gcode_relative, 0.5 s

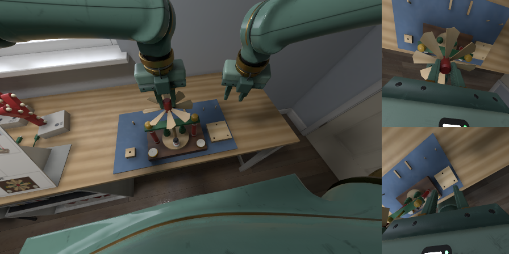R 421 -218 260, 16 -5 -99, -34 -94 -1, 38. L 421 1 277, 0 1 -100, -1 -100 -1, 25. Base. Camera 149 -14 569, 51 -11 -85, -21 -98 0

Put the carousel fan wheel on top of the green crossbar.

T2 G91 G1 X0.0 Y-0.7 Z-7.7 A0.0 B0.0 C0.0 S0.0
